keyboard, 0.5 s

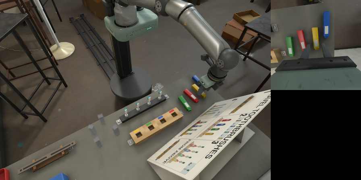R 287 647 498, -8 98 15, 88 0 48, 40. Camera 688, -4 78 62, 100 6 0

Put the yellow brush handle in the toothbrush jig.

> d3 f25 s2
